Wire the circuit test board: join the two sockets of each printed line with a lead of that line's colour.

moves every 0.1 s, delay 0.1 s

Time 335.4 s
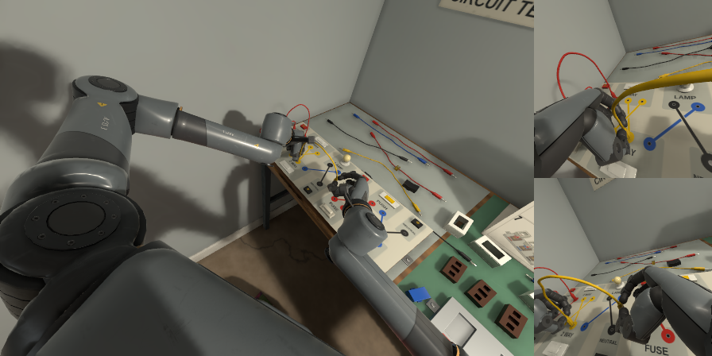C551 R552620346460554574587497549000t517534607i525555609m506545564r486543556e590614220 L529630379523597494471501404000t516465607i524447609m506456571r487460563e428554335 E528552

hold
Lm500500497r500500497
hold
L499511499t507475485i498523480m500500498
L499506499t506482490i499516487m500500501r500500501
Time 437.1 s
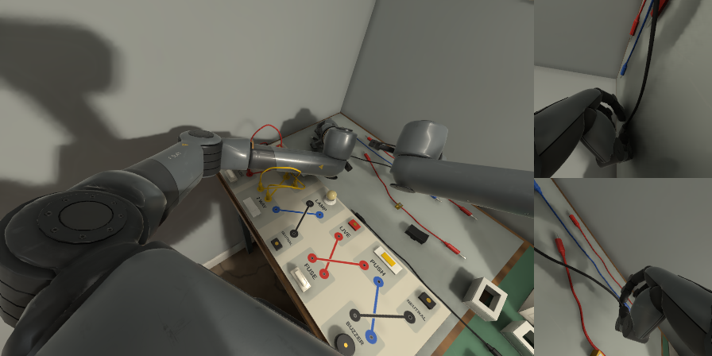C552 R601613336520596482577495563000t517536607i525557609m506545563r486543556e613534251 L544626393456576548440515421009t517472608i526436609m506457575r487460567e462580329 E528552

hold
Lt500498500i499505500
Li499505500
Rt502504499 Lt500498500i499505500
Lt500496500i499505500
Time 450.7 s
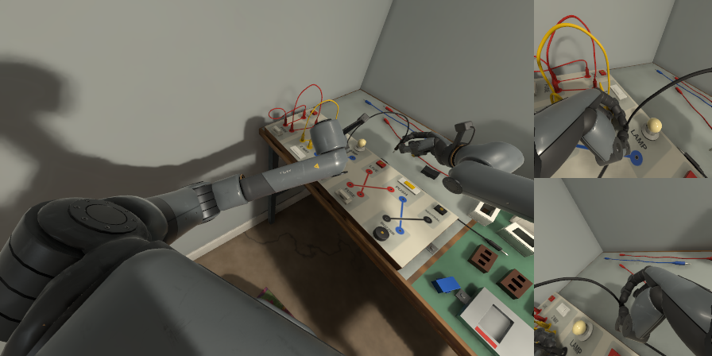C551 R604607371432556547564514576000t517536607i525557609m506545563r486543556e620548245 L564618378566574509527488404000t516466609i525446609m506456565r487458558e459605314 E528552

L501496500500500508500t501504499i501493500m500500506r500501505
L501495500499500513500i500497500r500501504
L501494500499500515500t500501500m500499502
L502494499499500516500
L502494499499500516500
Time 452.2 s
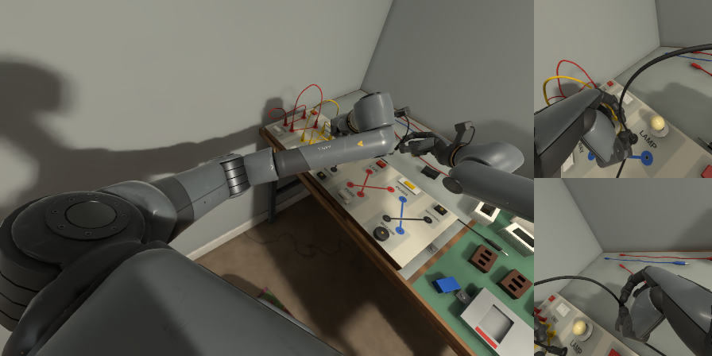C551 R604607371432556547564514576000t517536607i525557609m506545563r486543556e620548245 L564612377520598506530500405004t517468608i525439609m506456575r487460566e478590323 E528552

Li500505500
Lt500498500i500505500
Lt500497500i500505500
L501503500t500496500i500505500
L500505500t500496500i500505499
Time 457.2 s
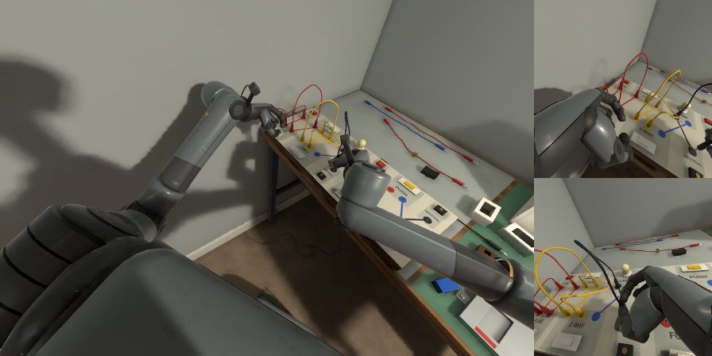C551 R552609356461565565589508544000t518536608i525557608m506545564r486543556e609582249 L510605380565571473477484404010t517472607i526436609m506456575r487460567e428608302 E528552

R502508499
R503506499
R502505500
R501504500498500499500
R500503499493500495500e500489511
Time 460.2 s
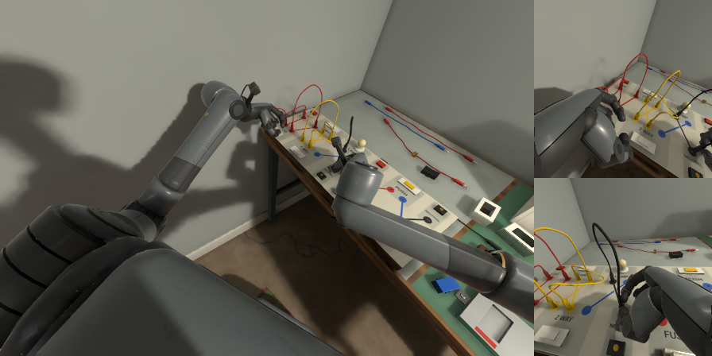C551 R553614356467574558590505544000t517536608i525557609m506545564r486543556e608581252 L510605380565571473477484404010t517472607i526436609m506456575r487460567e428608302 E528552

R500500500496500498500t500497500i500502500
R499497502492500495500t500497500i500503500
R499495502488501493500t500497500i500503500m500499505r500498504
R499495502486501492500m500500506r500499505
R498495501486500492500m500500506r500500506e490483522
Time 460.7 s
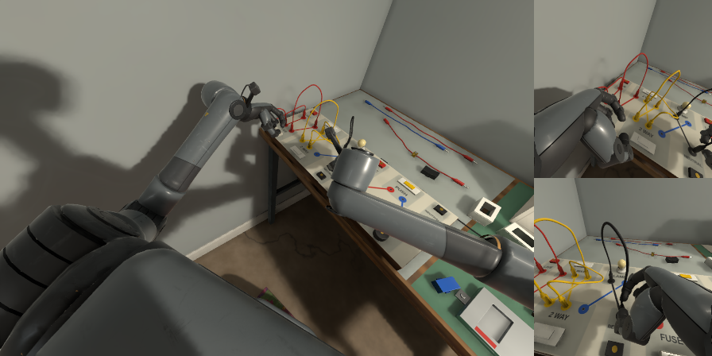C551 R553613356474584547591504542004t517532608i525560609m506544567r487541559e606578256 L510605380565571473477484404010t517472607i526436609m506456575r487460567e428608302 E528552

R499496501486500492500m500500506r500499506e489484521
R499496501486501492500m500499505e487485521
R498496502486501492500r500499503e486485520
R498496502487500493500
R499498501492500496500r500500501
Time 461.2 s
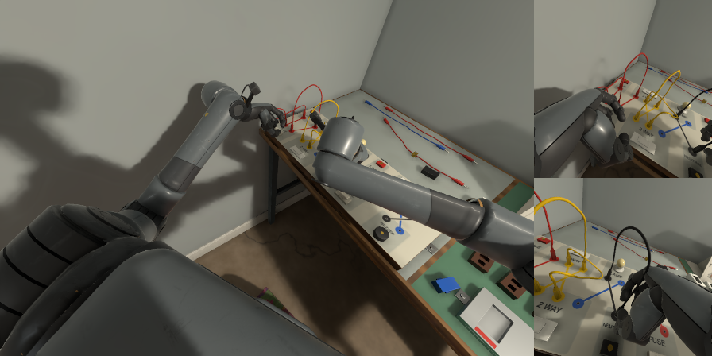C551 R553611356489597523591501541004t517531608i525561609m506543574r487540566e600570268 L510605380565571473477484404010t517472607i526436609m506456575r487460567e428608302 E528552

hold
hold
hold
hold
hold
R501502499t500505500i500496500
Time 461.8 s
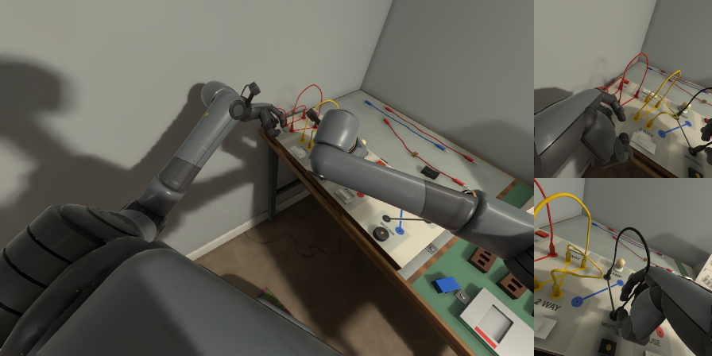C551 R553610356491598519591501541004t517531608i525561609m506543574r487540566e597568270 L510605380565571473477484404010t517472607i526436609m506456575r487460567e428608302 E528552

R502503498
R501502499501500500500i500495500
R500501500t500503500i500495500
Rt500503500i500495500
R500502500t500503500i500495500
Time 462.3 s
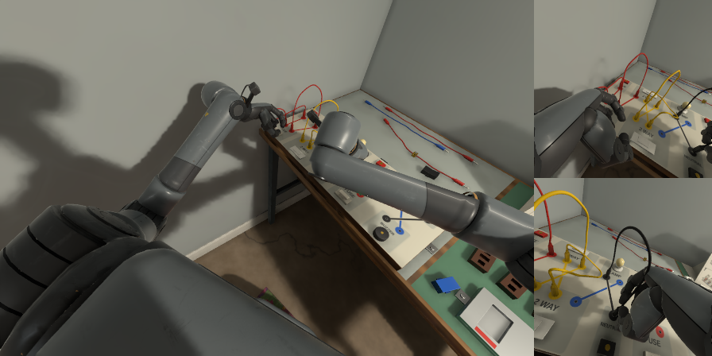C551 R553611355491598520591500541000t517537608i525554609m506543574r487540566e598569270 L510605380565571473477484404010t517472607i526436609m506456575r487460567e428608302 E528552

R500503500t500504500i500495500
R500505500t500505499i500495499
R500509500t501505497i500496497
R500511500t502515492i499487491m500500498r500500498
R500513500t504523485i499480484m500500497r500500497
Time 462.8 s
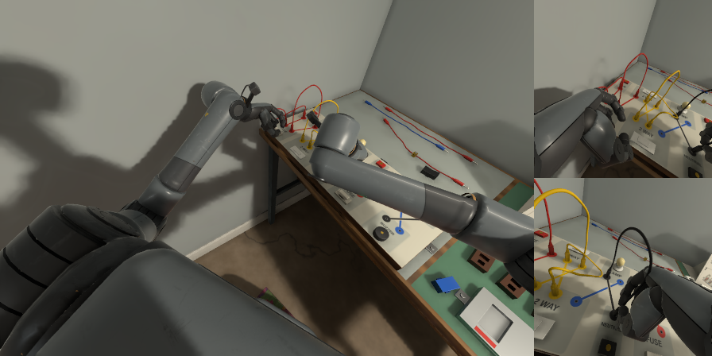C551 R553612356491597521591500541000t518538608i524552609m506543574r487540566e598569270 L510605381565571473477484404010t517472607i526436609m506456575r487460567e428608302 E528552

R500515500t504525484i498478482m500500497r500500497
R500515500t505524484m500500497r500500497
R500516500t505524485m500500497r500500497
Rm500500497r500500497
R501516500m500500497r500500497
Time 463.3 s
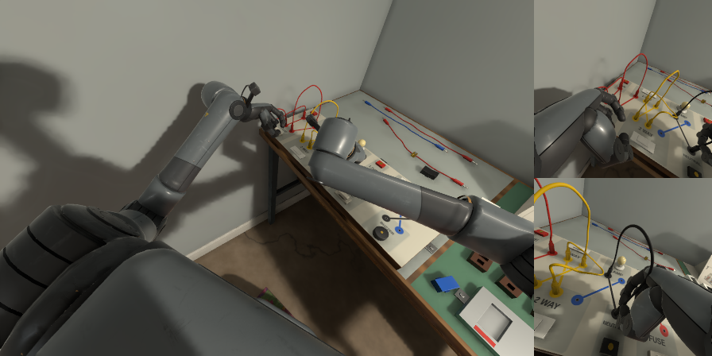C551 R553613357491597522591499541000t517538606i524552607m506544569r487540561e598571270 L510605381565571473477484404010t517472607i526436609m506456575r487460567e428608303 E528552

Rm500500497
Rm500500497r500501497
R501515500i498479484r500501498
R501509500t503517491i499486490m500500501r500500501
R501501500t501502498i500501498m500500506r500499505 L501502502
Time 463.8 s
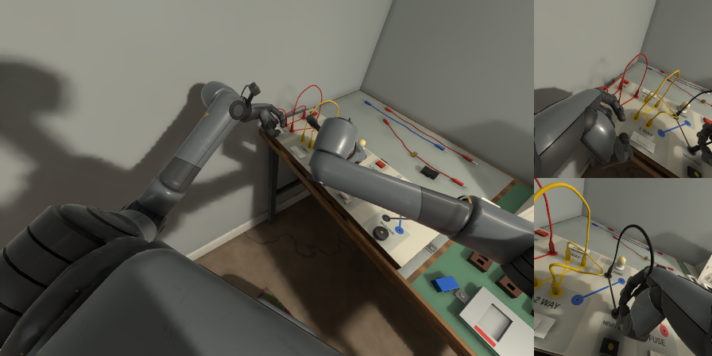C551 R553613356491597522591500541000t517538606i524552607m506544565r487541557e598571270 L511605381565571473477484404010t517472607i526436609m506456575r487460567e428608303 E528552

R503489498498499500500t500491501i501512501m500500509r500500507e504490501 L501498502501500502500
R505475495498498500500t500489501i501513501m500500506r500500506e508485499 L501493501503500503500
R507461493498497500500t500489502i501511502m500501504r500500504e511480497 L502488500504500505500
R511455492498496500500t500495501i500504501 L504485500505500507500
R513453493497495500500t500499500m500500501r500500501 L506484503506500508500
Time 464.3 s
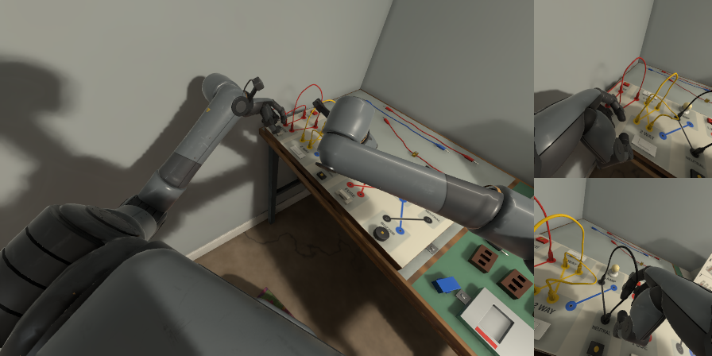C551 R555600353490598518590501544010t517528608i526565609m506544574r487540566e601565269 L511601381561576476478487403010t517472607i526436609m506456575r487460567e428606305 E528552

R515453495496495500500i500499500e511473495 L509483505507500508500
R517453497496495500500t500501500e511462495 L511482508507500510500
R519455499496495500500e510463493 L513480511507500511500
R523459503496495499500 L517478515508501512500
R526465507495495499500 L519477520509502514500
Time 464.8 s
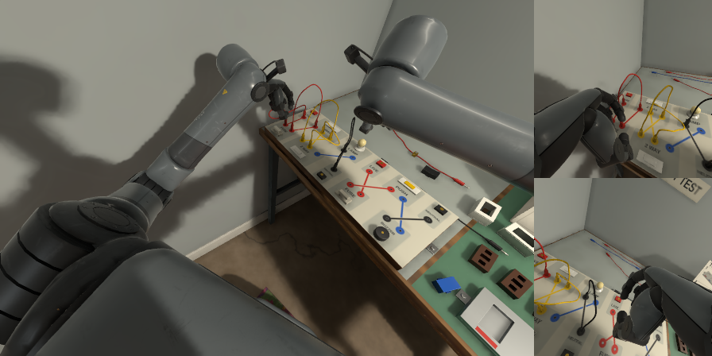C551 R564574351489599510585504553010t517528608i526564609m506544575r487540566e607549266 L516590386545588486479496402010t517472607i526436609m506456575r487460567e431598316 E528552

R528476511495495498500 L520478524510502515500
R529487513495496498500 L519480526510502515500
R528497514495497497500 L518482528509503515500
R525506514495498497500 L517484528509504515500
R522515514495499497500 L514487527508505514500
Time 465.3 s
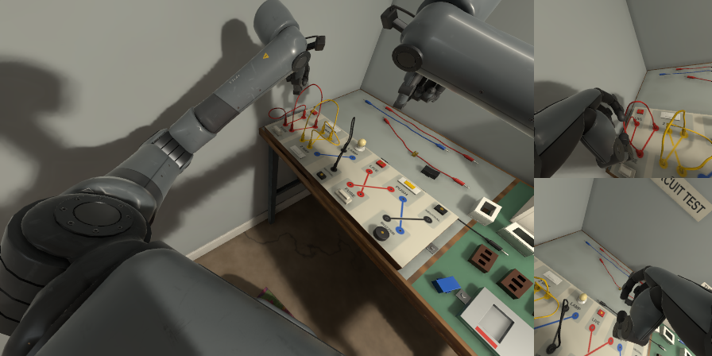C551 R580564357493600500581506558009t517528608i526564609m506544575r487540566e607542265 L525579401518598501473505404010t517472607i526436609m506456575r487460567e444581331 E528552

R518521512496500496500 L512489525508506514500
R511522508496501496500 L509492522508506514500
R506519503497501497500e497501503 L506495517508506513500
R502511501 L504497510507506511500
L502499504505505509500
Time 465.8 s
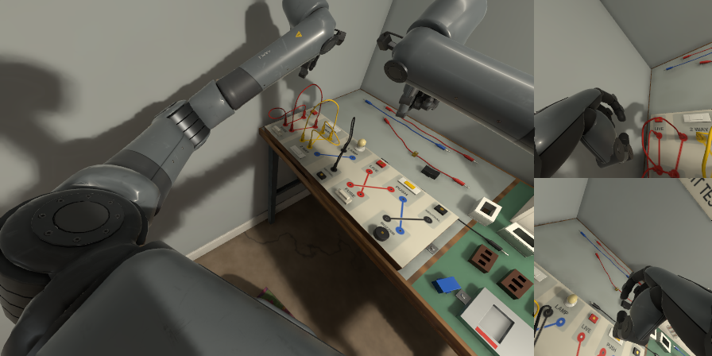C551 R587574362498600492582506558009t517528608i526564609m506544575r487540566e604543268 L530573413492599514461510409010t517472607i526436609m506456575r487460567e456568337 E528552

R499501499500500500500 L500500501503503505500
L500501500
hold
R500501500
hold
hold
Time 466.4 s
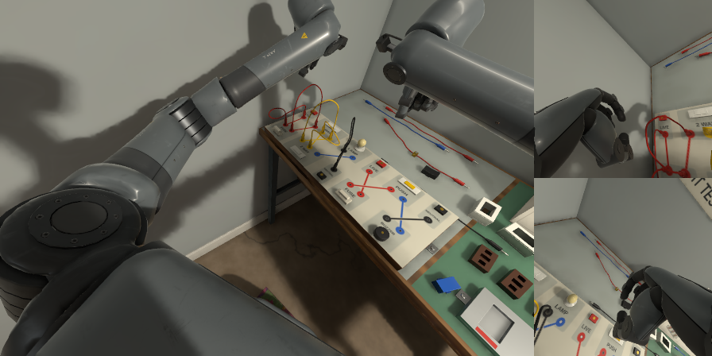C551 R587574362498600492582506558009t517528608i526564609m506544575r487540566e604543268 L530573414486597518456510411010t517472607i526436609m506456575r487460567e457566338 E528552

hold
R501501499
hold
L501501499
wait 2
B503500498
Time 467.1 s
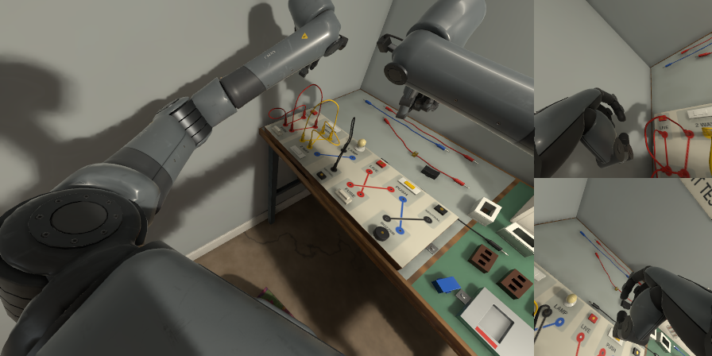C551 R587574362498600492582506558009t517528608i526564609m506544575r487540566e604543268 L530573414486597518457510411010t517472607i526436609m506456575r487460567e457566338 E528552

B511500495
L500502501 B523500490
B535500486
B544499482
B551499479
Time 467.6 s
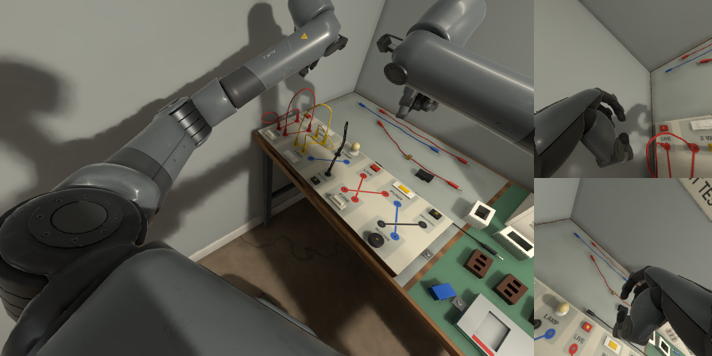C551 R587574362499600492582505558009t517528608i526564609m506544575r487540566e605544269 L530573414487597518457511411010t517472607i526436609m506456575r487460567e458566339 E528552

L502502500 B556499478
B557499478
B555499477
B550499480
L489491492501500499500 B543499485
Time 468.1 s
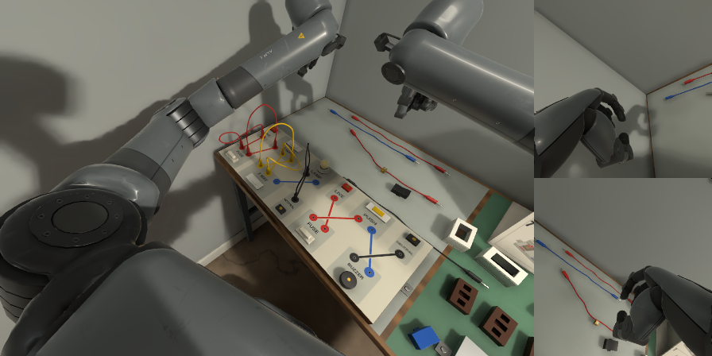C552 R584576360497600491582507557009t517528608i526564609m506544575r487540566e599542264 L528574412485597517456509411010t517472607i526436609m506456575r487460567e450566334 E528552

B534500487
B523500489
L498496491 B512500493
B505500491
B507500480
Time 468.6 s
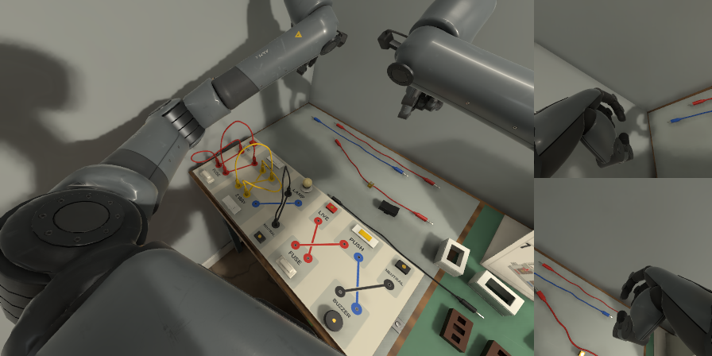C553 R584574355498600492582506558009t517528608i526564609m506544575r487540566e601542258 L527573407486597518456510411010t517472607i526436609m506456575r487460567e448566330 E528552

R498499496 L499499496 B513499465
B514499459
R511511508 L512510508 B511499469
hold
R493497499 L492498499
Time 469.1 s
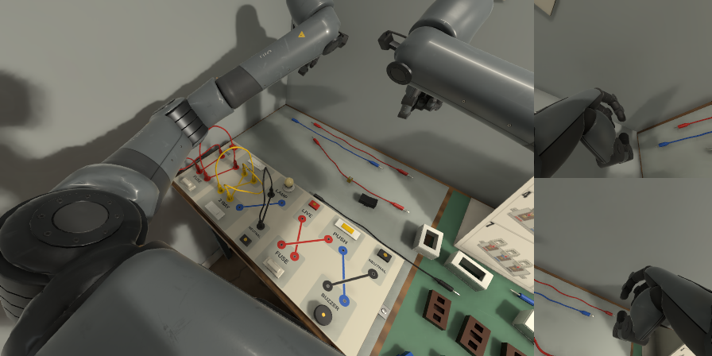C552 R585574358498600492582506557009t517528608i526564609m506544575r487540566e602542263 L528573410486597518456510411010t517472607i526436609m506456575r487460567e452566334 E528552

hold
hold
hold
hold
hold
